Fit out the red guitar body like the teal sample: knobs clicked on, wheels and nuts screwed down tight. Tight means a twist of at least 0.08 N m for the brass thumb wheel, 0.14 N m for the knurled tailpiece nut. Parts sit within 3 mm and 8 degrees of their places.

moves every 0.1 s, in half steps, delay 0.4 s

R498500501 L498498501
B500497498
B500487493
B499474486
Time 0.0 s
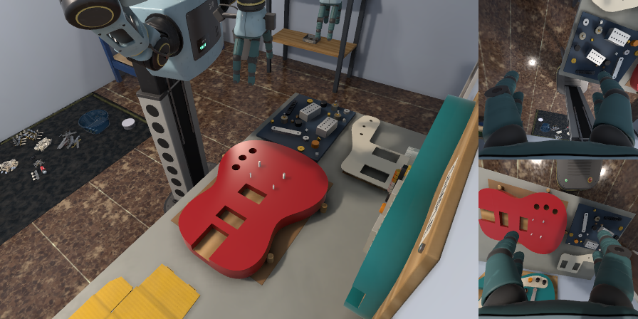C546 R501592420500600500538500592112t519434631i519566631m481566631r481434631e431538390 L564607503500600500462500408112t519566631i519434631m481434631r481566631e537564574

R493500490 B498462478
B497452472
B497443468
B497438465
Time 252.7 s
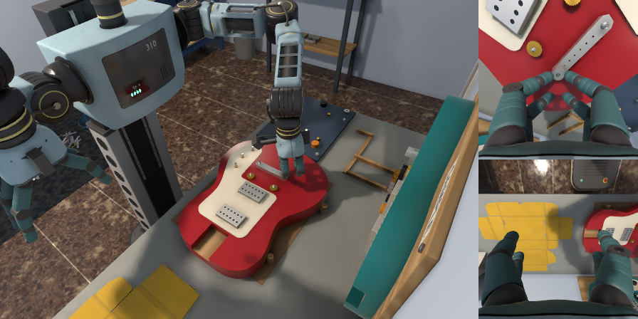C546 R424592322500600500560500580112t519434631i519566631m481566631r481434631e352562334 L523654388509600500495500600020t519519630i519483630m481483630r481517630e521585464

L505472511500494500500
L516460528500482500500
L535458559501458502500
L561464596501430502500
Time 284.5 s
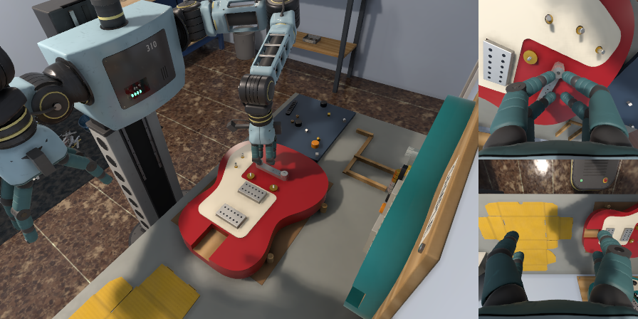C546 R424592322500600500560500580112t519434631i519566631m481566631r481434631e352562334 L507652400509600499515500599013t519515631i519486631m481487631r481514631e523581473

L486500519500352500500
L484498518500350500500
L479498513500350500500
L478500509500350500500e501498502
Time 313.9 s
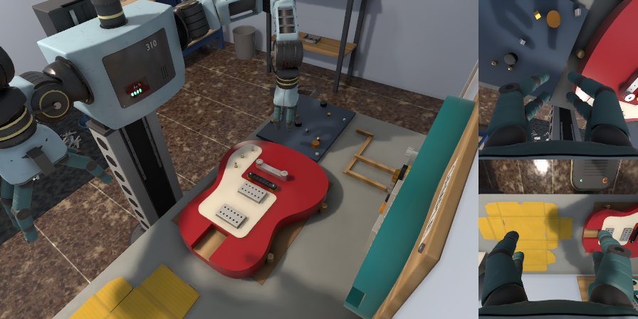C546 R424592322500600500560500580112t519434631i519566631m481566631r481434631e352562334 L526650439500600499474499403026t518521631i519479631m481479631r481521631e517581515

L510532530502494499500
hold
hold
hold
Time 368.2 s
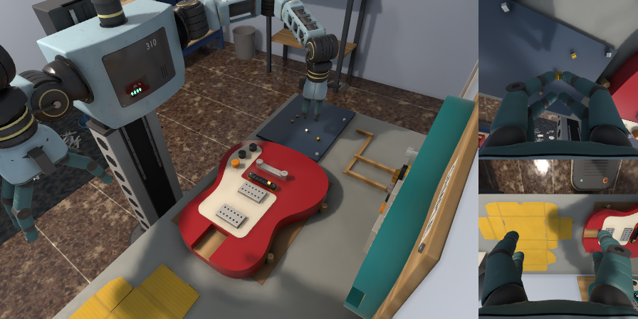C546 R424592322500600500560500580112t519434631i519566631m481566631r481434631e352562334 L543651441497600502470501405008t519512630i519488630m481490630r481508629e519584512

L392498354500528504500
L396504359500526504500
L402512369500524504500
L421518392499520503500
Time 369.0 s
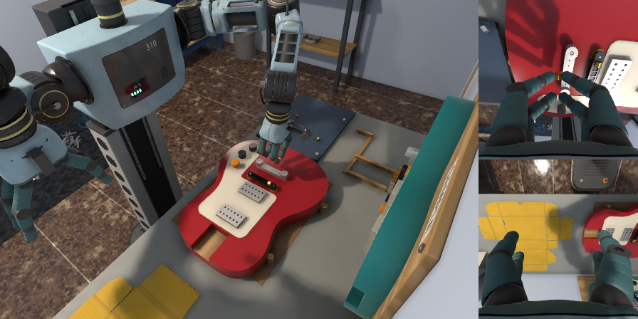C546 R424592322500600500560500580112t519434631i519566631m481566631r481434631e352562334 L509649393494600506443501418007t519512630i519488630m481490630r481508629e521582463

hold
hold
hold
hold
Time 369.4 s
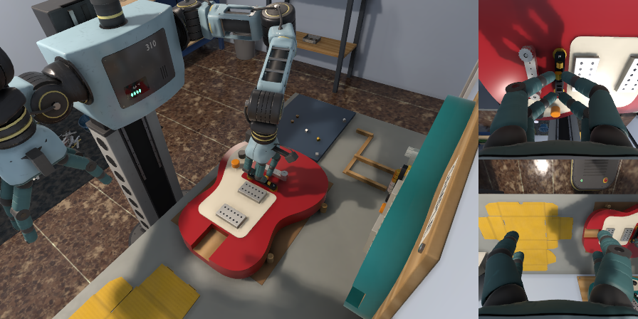C546 R424592322500600500560500580112t519434631i519566631m481566631r481434631e352562334 L503652385493600506439501421008t519512630i519488630m481490630r481508629e519584457

hold
L502500504
hold
hold
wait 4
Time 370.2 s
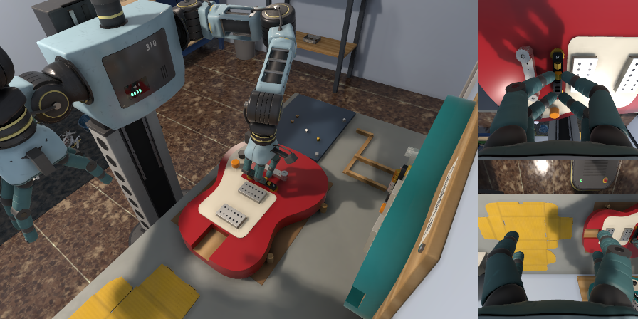C546 R424592322500600500560500580112t519434631i519566631m481566631r481434631e352562334 L503652385493600506439501421008t519512630i519488630m481490630r481508629e519584456

L502502504
L502504504500502500500
L502506504
L502508504
L502508504
L499510503
L499508503
L499506503
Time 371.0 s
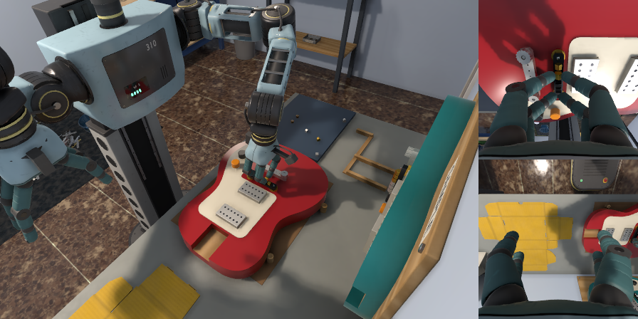C546 R424592322500600500560500580112t519434631i519566631m481566631r481434631e352562334 L503653385493600506438501421008t519512630i519488630m481490630r481508629e519585456

hold
hold
hold
hold
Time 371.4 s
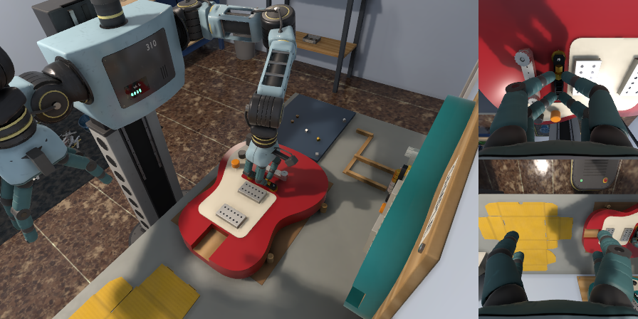C546 R424592322500600500560500580112t519434631i519566631m481566631r481434631e352562334 L503654385493600506438501422007t519512630i519488630m481490630r481508629e519586456

hold
Lt500499500i500501500
Lt500501500i500501500
Lt500502500i500498500m500498500r500502500
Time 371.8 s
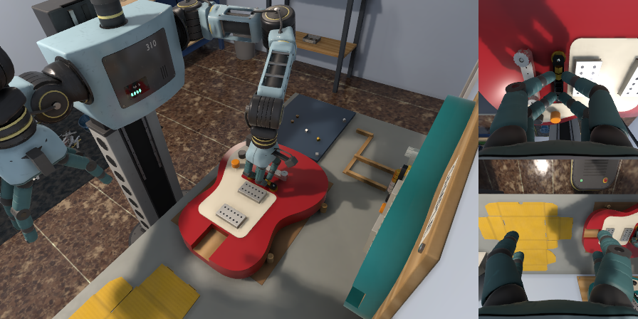C546 R424592322500600500560500580112t519434631i519566631m481566631r481434631e352562334 L503655385493600506438501422007t519512630i519488630m481490630r481508629e519586456

Lt500503500i500497500m500497500r500503500
Lr500503500
Lm500497501r500505501
L499494503t500501500i500498500m500497501r500505501
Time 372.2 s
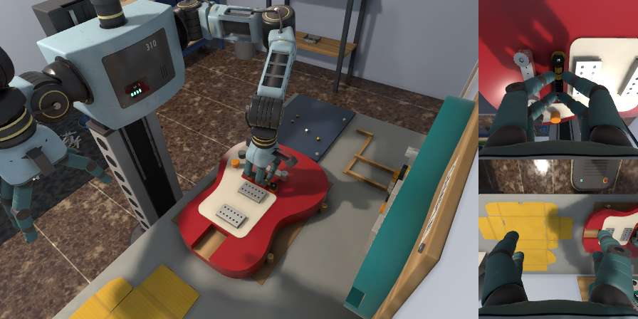C546 R424592322500600500560500580112t519434631i519566631m481566631r481434631e352562334 L503655385493600506438501422009t519513631i519488630m481490630r481508629e519586456

L499486503t500501500m500497501
L503472507498492501500i500499501m500497501r500503501
L511460515498480501500e507476517
L526456532499454498500
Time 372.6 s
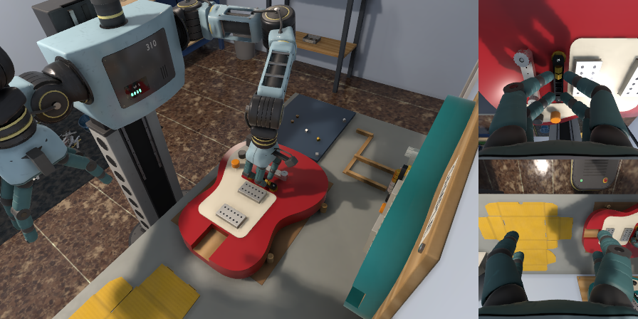C546 R424592322500600500560500580112t519434631i519566631m481566631r481434631e352562334 L503655385493600506438501422014t519515631i519485630m481487630r481512630e519586456

L546464553499422498500
L564478571499392498500
L579488582498372496500
L588496587500362496500
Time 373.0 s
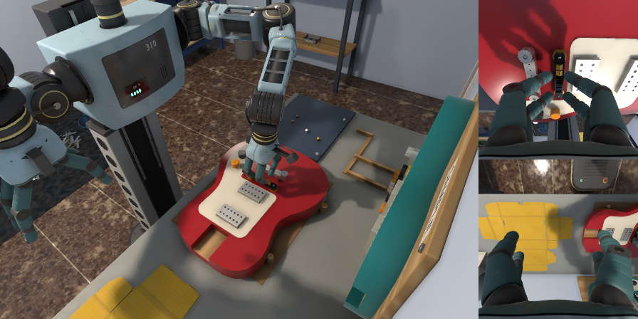C546 R424592322500600500560500580112t519434631i519566631m481566631r481434631e352562334 L504650386493600505443500418016t519516631i519484631m481484631r481516631e520583459

L593504589503358497500
L598510589503356497500e504496589
L601516592503356497500e500500584
L606522594503356497500e496502580
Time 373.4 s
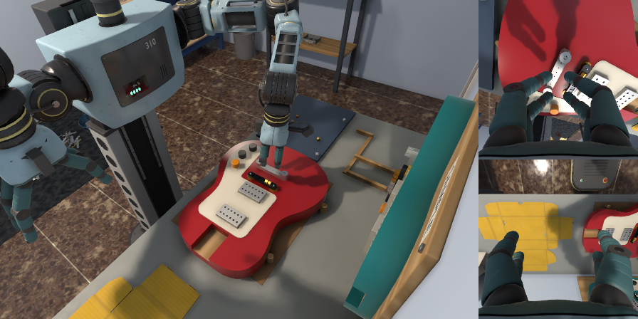C546 R424592322500600500560500580112t519434631i519566631m481566631r481434631e352562334 L512647394493600501487500401016t519516631i519484631m481484631r481516631e523581470

L608528598504356498500e494508574
L605538597506362498500e493514561
L599546591506374498500e494516544
L579552575506398498500
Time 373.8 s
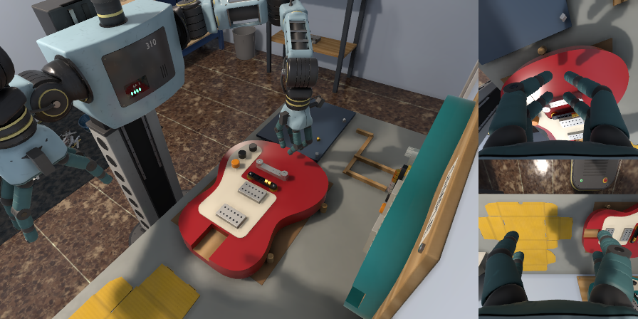C546 R424592322500600500560500580112t519434631i519566631m481566631r481434631e352562334 L530649410496600496569500427016t519516631i519484631m481484631r481516631e524580489

L555550553504430498500
L531540533502460499500
L513524516
L503510507499492498500
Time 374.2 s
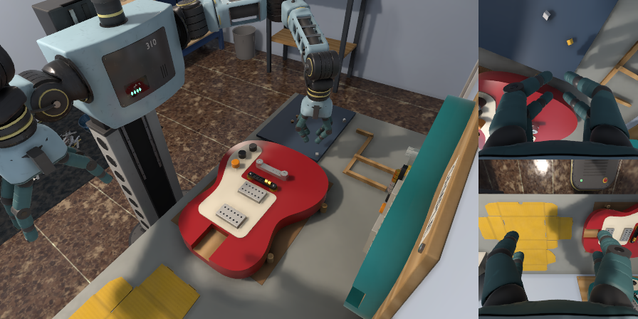C546 R424592322500600500560500580112t519434631i519566631m481566631r481434631e352562334 L545654423499600497599501485016t519516631i519484631m481484631r481516631e523582497

hold
L498500501
L498500501500500500500
hold
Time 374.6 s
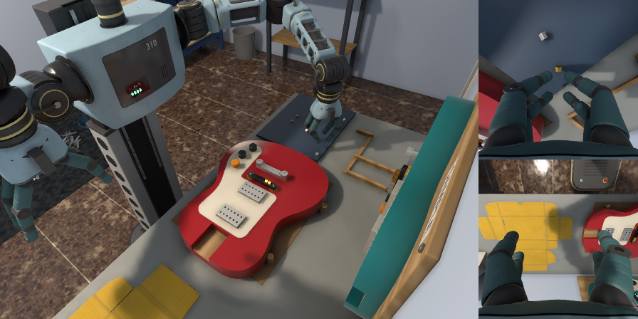C546 R424592322500600500560500580112t519434631i519566631m481566631r481434631e352562334 L552661430500600498599501517016t519516631i519484631m481484631r481516631e523585499

hold
hold
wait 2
L498498501
hold
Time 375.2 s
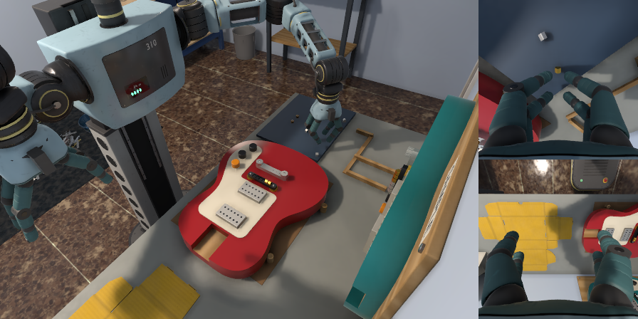C546 R424592322500600500560500580112t519434631i519566631m481566631r481434631e352562334 L552661430500600498598500518016t519516631i519484631m481484631r481516631e523585499

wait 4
L498510501500498500500t500502500i500498500m500498500r500502500
L498522501502496499500
L498532501
L500534500
L500524500
L498514501
hold
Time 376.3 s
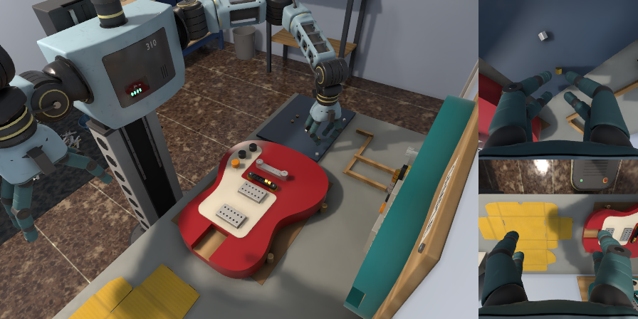C546 R424592322500600500560500580112t519434631i519566631m481566631r481434631e352562334 L552664430500600499598500519019t519518631i519482631m481482631r481518631e523586498

hold
hold
Lt500496500i500504500m500505500r500495500
hold
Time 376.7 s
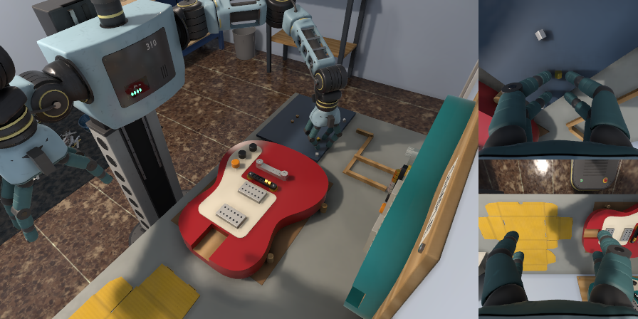C546 R424592322500600500560500580112t519434631i519566631m481566631r481434631e352562334 L552667430500600499598500520019t519518631i519483631m481482631r481518631e523587497

Lt500496500i500505500m500505500r500495500
Lt500496500i500505500m500504500r500496500
Lt500498500i500504499m500504499r500496499
Lt500498500i500504499m500504499r500496499
L499500503t500498500m500504499r500496499
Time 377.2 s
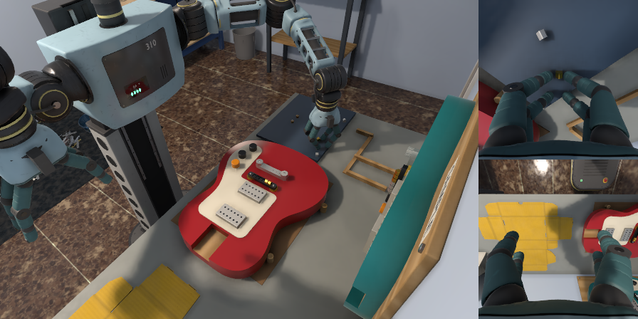C546 R424592322500600500560500580112t519434631i519566631m481566631r481434631e352562334 L552667430500600499598500520014t519515631i519485631m481486631r481514631e523587497

L499492503t500498499m500503499
L499480503i500503499
L494458496498506501500t500498499i500504499
L482440488498518501500
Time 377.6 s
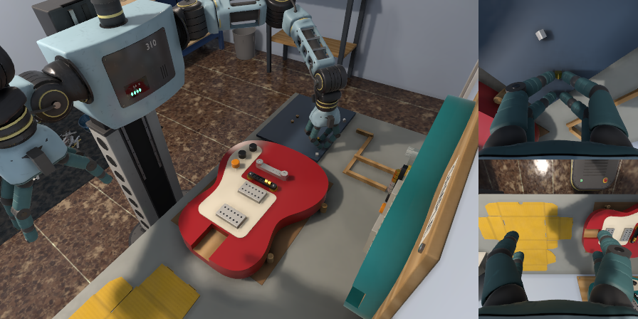C546 R424592322500600500560500580112t519434631i519566631m481566631r481434631e352562334 L552667430501600499598500520008t519512631i519488631m481491630r481509630e523587497

L454430463498552501500
L426430437498588501500
L401440418496618502500e506472456
L389452410496636502500
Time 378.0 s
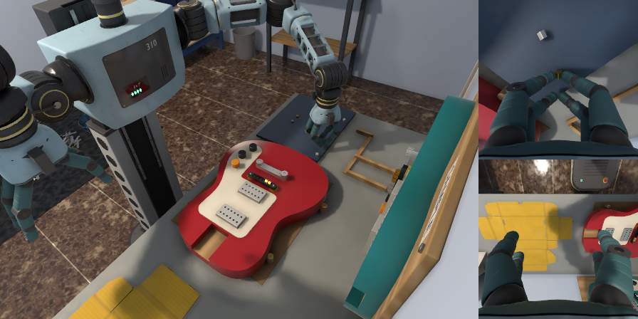C546 R424592322500600500560500580112t519434631i519566631m481566631r481434631e352562334 L552663430500600498598500518007t519512630i519488631m481492630r481508630e523586498

L383464410496642502500
L383472412497646503500
L387480415498646505500
L392484417498646505500
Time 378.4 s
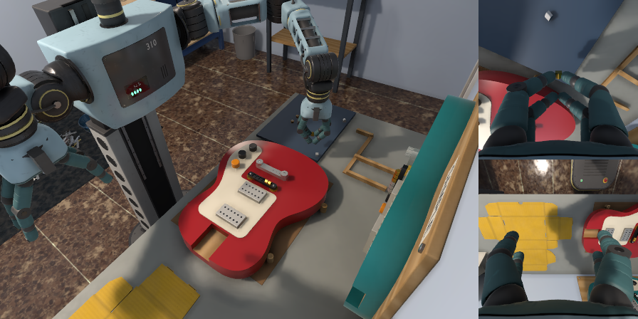C546 R424592322500600500560500580112t519434631i519566631m481566631r481434631e352562334 L538652418499600497593500463007t519512630i519489631m481492630r481508630e524581493

L397492419496646506500
L401498422499644507500e485504402
L411506426499634507500
L423512435500620504500
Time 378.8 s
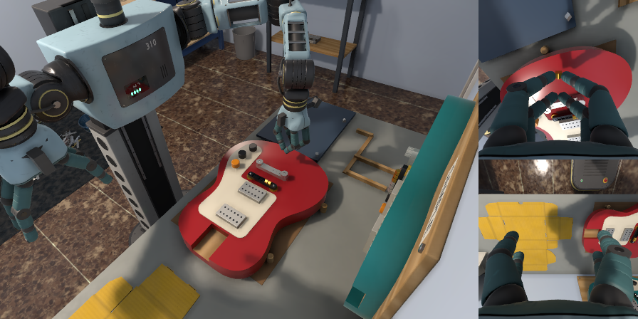C546 R424592322500600500560500580112t519434631i519566631m481566631r481434631e352562334 L520648404495600499538501407007t519512630i519489631m481492630r481508630e524580480

L443518450500592504500
L460522467499564503500
L480518482498536501500
L491512493
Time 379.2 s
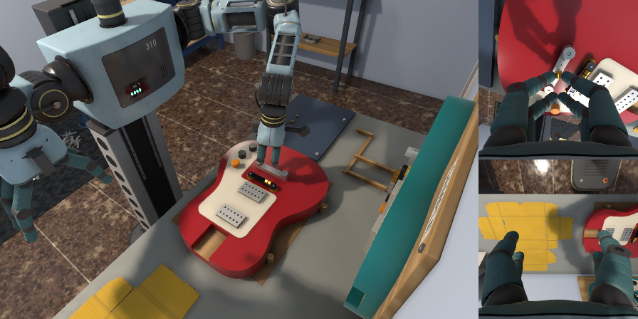C546 R424592322500600500560500580112t519434631i519566631m481566631r481434631e352562334 L506649391493600504464501407007t519512630i519489631m481492630r481508630e521581464

hold
hold
hold
L499498503
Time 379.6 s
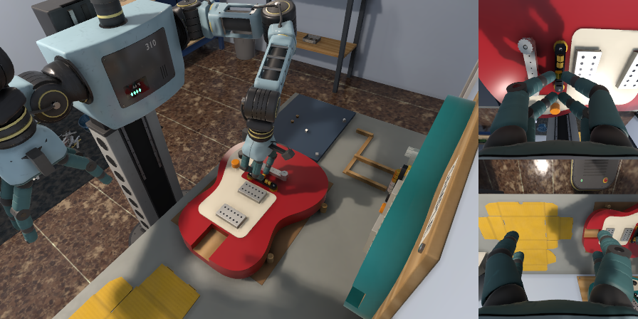C546 R424592322500600500560500580112t519434631i519566631m481566631r481434631e352562334 L501652387493600506440501420007t519512630i519489631m481492630r481508630e519583458

hold
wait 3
L502498504
hold
hold
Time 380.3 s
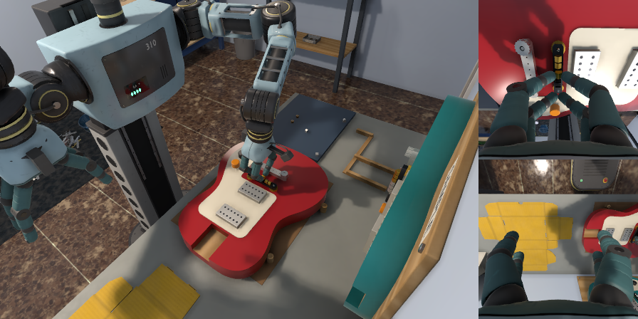C546 R424592322500600500560500580112t519434631i519566631m481566631r481434631e352562334 L501652387494600505439500421007t519512630i519489631m481492630r481508630e519583458

L500500504
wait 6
L499502503
L499504503
L499508503
L499508503
L499508503
L499508503
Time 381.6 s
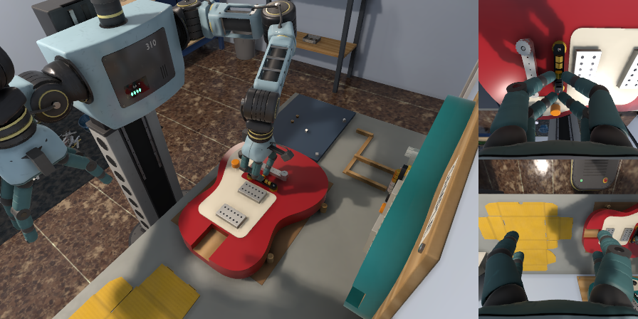C546 R424592322500600500560500580112t519434631i519566631m481566631r481434631e352562334 L501652387494600505439500421007t519512630i519489631m481492630r481508630e519583458

L501508502
L501506502
hold
hold
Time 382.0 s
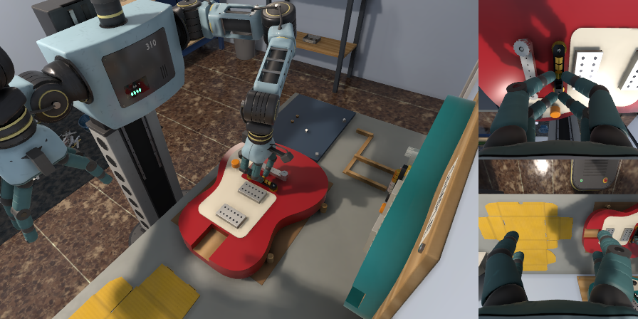C546 R424592322500600500560500580112t519434631i519566631m481566631r481434631e352562334 L501654387493600505439500421007t519512630i519489631m481492630r481508630e519584458

L499500503
hold
hold
Lt500499500i500502499
